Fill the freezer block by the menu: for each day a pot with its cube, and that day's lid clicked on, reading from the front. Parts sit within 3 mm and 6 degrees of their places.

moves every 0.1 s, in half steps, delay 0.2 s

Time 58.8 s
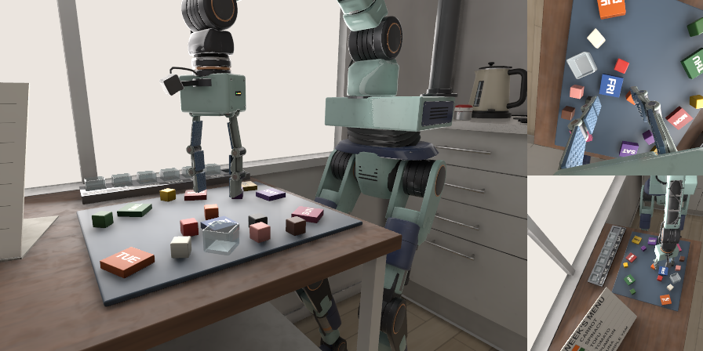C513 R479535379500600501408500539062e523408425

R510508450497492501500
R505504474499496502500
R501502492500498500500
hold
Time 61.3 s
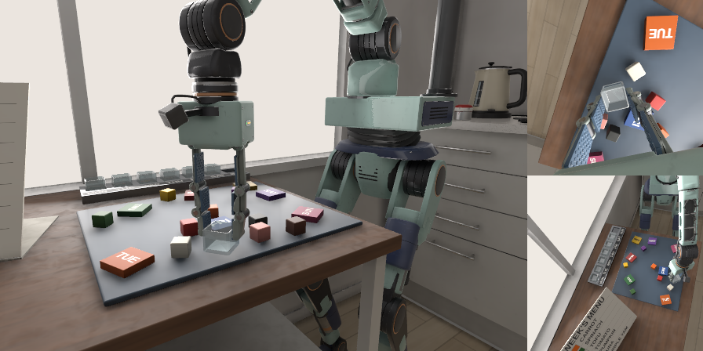C513 R482545364500600500405500530042e522418417

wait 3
R500488500
R500474500
R501460509500502500500
R498454521500504500500
R497456544500508500500e514456528
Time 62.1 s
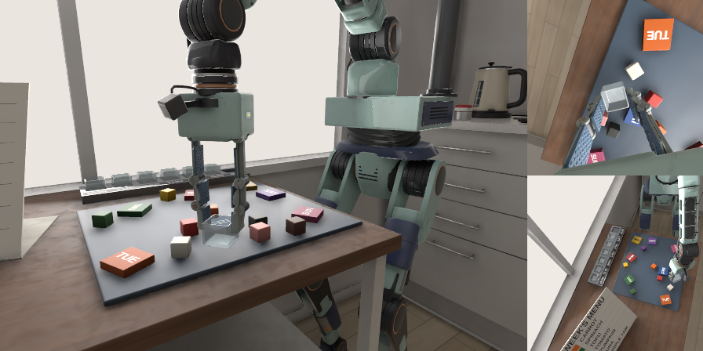C513 R482540364500600500405500531042e523415418

R495470569501510498500
R493482595501514498500
R491494613501518498500
R492500621500520500500
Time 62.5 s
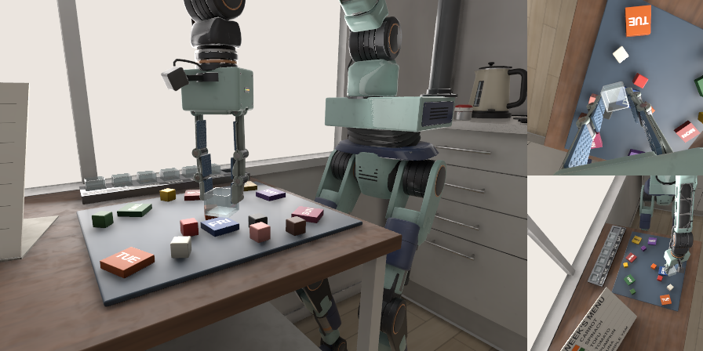C513 R481533379500600500408500538042e525405427

R491500620502520501500
R490498622503520499500
R492498622503520499500
R493500619501518498500
